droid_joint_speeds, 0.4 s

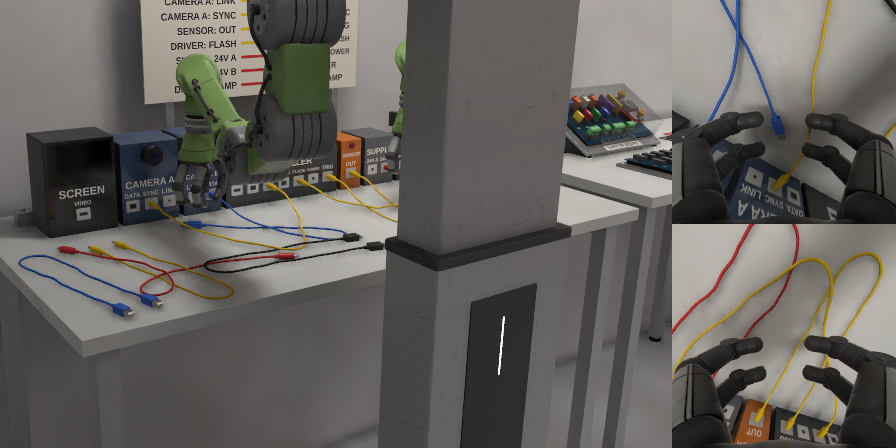R joints 23 -24 79 56 59 -146 -80, 439 -351 75, 0 0 -100, -42 91 0, 40, tips 18 -28 131, 18 28 130, -18 28 131, -18 -28 131. L joints -10 1 51 61 121 147 76, 529 116 54, 1 0 -100, -57 82 0, 40, tips 18 28 130, 18 -28 131, -18 -28 131, -18 28 130. Torso joints 730. Base. Camera -963 904 551, 76 -57 -30, -60 -80 2

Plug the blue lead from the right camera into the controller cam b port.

[0.00, 0.00, 0.00, 0.00, 0.00, 0.00, 0.00, 0.68, 0.000, 0.000, 0.000, 0.000, 0.000, 0.000, 0.000, 0.000, 0.000, 0.000, 0.000, 0.000, -0.16, 0.14, -0.25, 0.14, -0.06, 0.07, 0.87, 0.68, 0.000, 0.000, 0.000, 0.000, 0.000, 0.000, 0.000, 0.000, 0.000, 0.000, 0.000, 0.000, 0.000, 0.000, 0.000, 0.000]
